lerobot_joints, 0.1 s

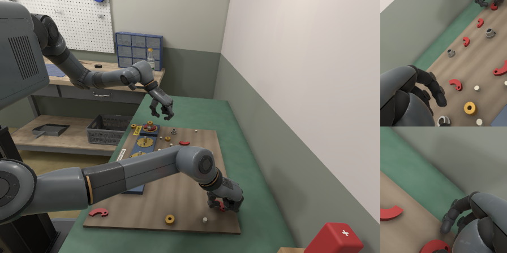R joints 42 27 -46 66 23 -52 43, 724 -151 22, 2 0 -100, 100 4 2, 11, tips 17 27 108, 26 65 109, 6 44 75, -13 40 66. L joints -1 42 -16 128 30 -73 20, 501 233 108, 0 0 -100, -96 29 0, 12, tips 17 -26 107, 26 -66 109, 6 -44 74, -13 -41 66. Torso joints 743. Base. Camera 558 -513 512, 8 86 -51, 99 -4 10
{"right_j1.pos": 42.5, "right_j2.pos": 26.6, "right_j3.pos": -46.3, "right_j4.pos": 66.2, "right_j5.pos": 23.4, "right_j6.pos": -52.2, "right_j7.pos": 43.2, "right_grip.pos": 11, "right_thumb_x.pos": 17.1, "right_thumb_y.pos": 27.0, "right_thumb_z.pos": 107.6, "right_index_x.pos": 25.6, "right_index_y.pos": 65.1, "right_index_z.pos": 109.3, "right_middle_x.pos": 5.6, "right_middle_y.pos": 43.8, "right_middle_z.pos": 74.5, "right_ring_x.pos": -13.1, "right_ring_y.pos": 40.3, "right_ring_z.pos": 66.4, "left_j1.pos": -0.6, "left_j2.pos": 41.9, "left_j3.pos": -15.7, "left_j4.pos": 128.0, "left_j5.pos": 30.2, "left_j6.pos": -73.0, "left_j7.pos": 19.6, "left_grip.pos": 13, "left_thumb_x.pos": 17.4, "left_thumb_y.pos": -26.3, "left_thumb_z.pos": 107.3, "left_index_x.pos": 25.7, "left_index_y.pos": -66.1, "left_index_z.pos": 108.7, "left_middle_x.pos": 5.6, "left_middle_y.pos": -43.5, "left_middle_z.pos": 74.4, "left_ring_x.pos": -13.1, "left_ring_y.pos": -40.6, "left_ring_z.pos": 66.3, "t1.pos": 743.1, "forward.pos": 0.0, "left.pos": 0.0, "turn_left.pos": 0.0}

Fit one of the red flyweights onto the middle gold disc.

{"right_j1.pos": 42.3, "right_j2.pos": 25.8, "right_j3.pos": -46.7, "right_j4.pos": 64.6, "right_j5.pos": 22.9, "right_j6.pos": -50.9, "right_j7.pos": 43.4, "right_grip.pos": 7, "right_thumb_x.pos": 17.1, "right_thumb_y.pos": 28.8, "right_thumb_z.pos": 107.5, "right_index_x.pos": 24.6, "right_index_y.pos": 60.1, "right_index_z.pos": 109.3, "right_middle_x.pos": 5.6, "right_middle_y.pos": 43.8, "right_middle_z.pos": 74.6, "right_ring_x.pos": -13.3, "right_ring_y.pos": 40.6, "right_ring_z.pos": 66.0, "left_j1.pos": -0.6, "left_j2.pos": 41.9, "left_j3.pos": -15.7, "left_j4.pos": 128.0, "left_j5.pos": 30.2, "left_j6.pos": -73.0, "left_j7.pos": 19.6, "left_grip.pos": 13, "left_thumb_x.pos": 17.0, "left_thumb_y.pos": -25.9, "left_thumb_z.pos": 107.6, "left_index_x.pos": 26.0, "left_index_y.pos": -65.5, "left_index_z.pos": 108.6, "left_middle_x.pos": 5.6, "left_middle_y.pos": -43.6, "left_middle_z.pos": 74.2, "left_ring_x.pos": -13.3, "left_ring_y.pos": -40.4, "left_ring_z.pos": 65.8, "t1.pos": 743.1, "forward.pos": 0.0, "left.pos": 0.0, "turn_left.pos": 0.0}
